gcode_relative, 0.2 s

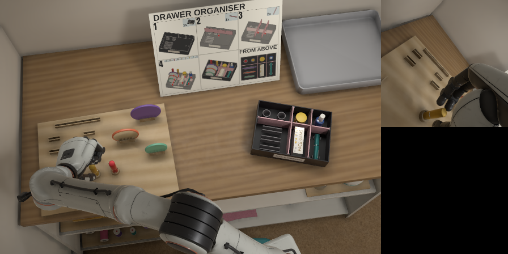R 591 356 86, -7 -27 -96, 97 -26 0, 30, tips 21 41 176, 33 92 178, 9 92 178, -14 57 94, -30 56 85. Base. Camera 55 246 1391, 38 -15 -91, -39 -92 -1

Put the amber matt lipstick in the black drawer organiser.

G91 G1 X-0.2 Y-0.1 Z-1.2 A0.0 B0.0 C0.0 S29.6
